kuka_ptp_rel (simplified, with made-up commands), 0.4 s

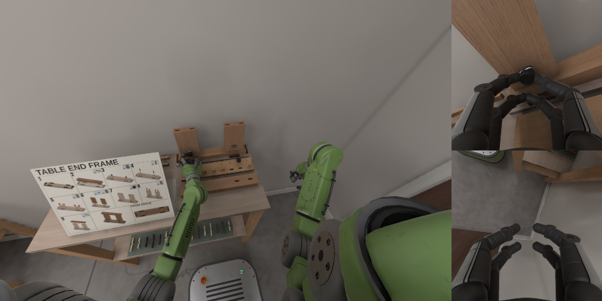R joints 35 -29 73 75 127 139 77, 401 -421 914, 14 -10 -99, 96 25 11, 20, tips 19 -18 147, 18 18 146, -18 18 147, -18 -18 147. L joints -25 -21 40 77 109 43 -70, 630 90 926, 97 13 -22, 0 -87 -50, 18, tips 18 17 146, 18 -17 146, -18 -5 142, -18 5 142. Torso joints 706. Base. Camera 109 -15 1550, 65 -11 -75, -17 -98 0

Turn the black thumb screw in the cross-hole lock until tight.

R: GRIP(19.7)
L: PTP_REL {A1 -3.17, A2 2.21, A3 -0.30, A4 -7.44, A5 -25.02, A6 6.16, A7 -22.54}
L: GRIP(3.3)
L: SET_thumb({thumb_x 0.0, thumb_y 2.0, thumb_z 1.1})
L: SET_index({index_x 0.0, index_y -2.1, index_z 2.1})
L: SET_middle({middle_x 0.0, middle_y -2.1, middle_z 2.2})
L: SET_ring({ring_x 0.0, ring_y 2.0, ring_z 2.1})
